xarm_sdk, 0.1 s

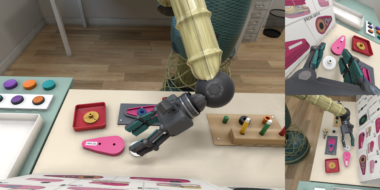R 865 -251 858, 30 -74 -60, -92 -38 0, 52. Camera 1164 -184 1311, -71 -12 -69, -17 99 -1
arm.set_servo_cartesian([865.1, -250.5, 858.1, 179.7, -53.3, -67.4])
arm.set_gripper_position(394)

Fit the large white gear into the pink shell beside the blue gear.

arm.set_servo_cartesian([864.9, -251.3, 855.8, 180.0, -53.2, -67.5])
